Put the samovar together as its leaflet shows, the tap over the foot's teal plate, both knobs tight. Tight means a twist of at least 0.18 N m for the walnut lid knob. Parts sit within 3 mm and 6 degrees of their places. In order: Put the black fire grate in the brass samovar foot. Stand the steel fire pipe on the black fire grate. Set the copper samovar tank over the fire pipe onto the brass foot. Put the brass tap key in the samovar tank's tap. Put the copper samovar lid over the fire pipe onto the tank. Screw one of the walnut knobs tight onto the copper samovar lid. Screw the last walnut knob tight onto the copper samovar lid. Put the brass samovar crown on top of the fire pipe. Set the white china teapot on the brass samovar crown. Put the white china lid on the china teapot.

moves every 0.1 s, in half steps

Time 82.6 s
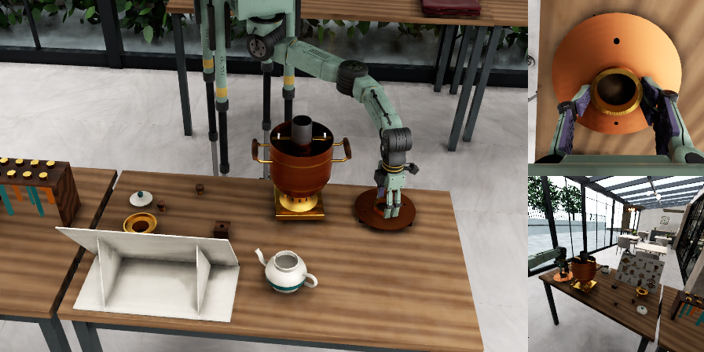C539 R596800579500600500525500403070e574739667

R500460500
R500458500
R500466500
R499474498
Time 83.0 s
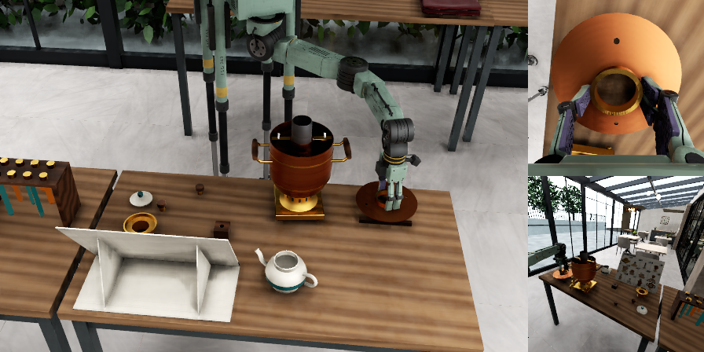C539 R596792579500600500525500403070e574736666

R499484498
hold
hold
hold
R500486503
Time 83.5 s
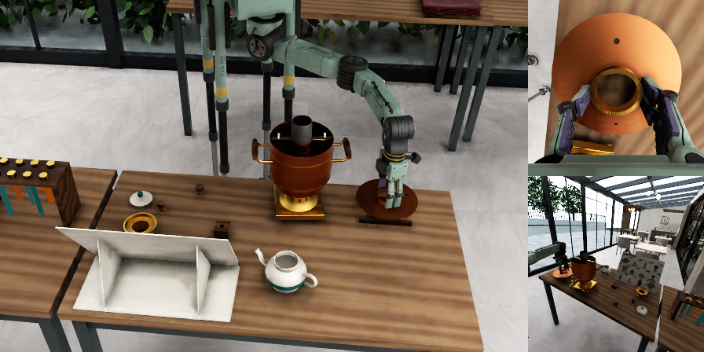C539 R596790579500600500525500403070e574735666

R498470507500502500500e505482511
R497446512e509468516
R495426516500504500500e509462516
R493404520e508454521
